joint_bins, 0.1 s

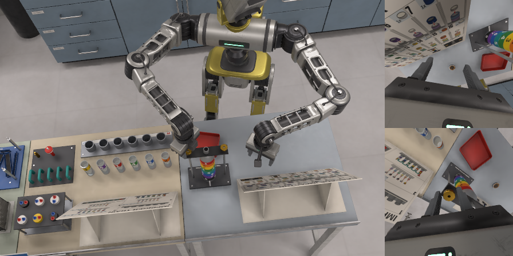R joints 107 22 -105 75 -73 86 166, 521 -108 279, 0 0 -100, -90 43 0, 38. L joints 87 37 -82 92 88 -96 -144, 482 164 240, 0 0 -100, -32 -95 0, 74. Torso joints 454. Base. Camera 1117 150 1625, -45 -17 -88, -21 97 -8

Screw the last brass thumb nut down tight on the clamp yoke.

128 128 128 129 128 128 128 87 128 128 128 128 128 128 128 172 128 128 128 128
